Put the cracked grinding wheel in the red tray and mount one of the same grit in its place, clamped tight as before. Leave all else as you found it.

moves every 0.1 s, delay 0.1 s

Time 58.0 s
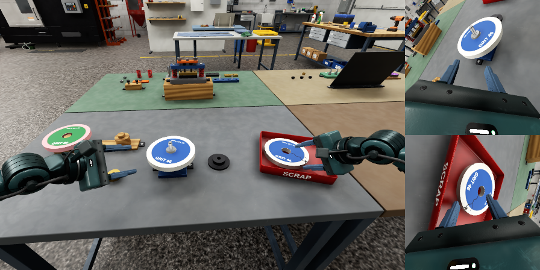C536 R580605361469572562468430564061e632555260 L451593347558550564531559426058e371559253 E496536

R494475495498502503500 L484503504463474496500e509493525
R483473497495507507500 L484504503464472498500e512489530
R464478500490513513500 L484505502465470500500e514490531
R448486503487519518500 L483506502467468503500
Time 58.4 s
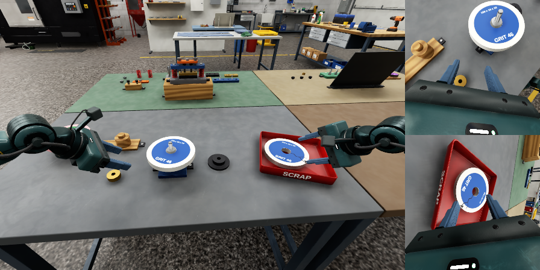C536 R577596359468573561474432568061e632553260 L444594348541579546564511424058e375556264 E496536

R441494505485522520500 L483507502470466506500
R440500505484525520500 L483508501472465508500
R440504505484527520500 L483511500474465511500
R440506505484528520500 L485515499479470512500e522491526
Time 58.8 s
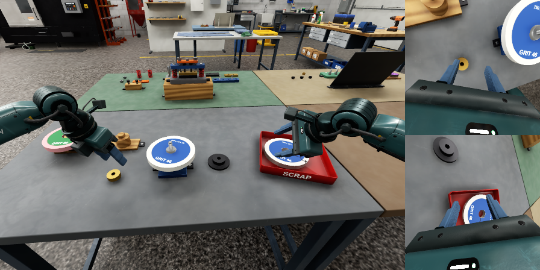C536 R553592360466577555517448584061e624560277 L437597349518596519593490465058e383553278 E496536

R440508504484529520500 L490518499487480510500
R442510504485530519500 L494515500494489506500
R445513504485530518500 L497510500498495503500
R454515504488525515500
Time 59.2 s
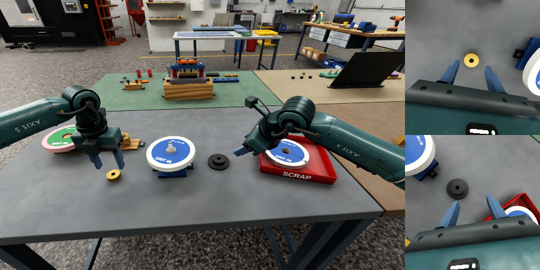C536 R527595362466579550563479575061e607569293 L432604349501600500600499499058e390551286 E496536

R471516503493516509500
R485513502496508505500
R494507501
R499502501500501500500
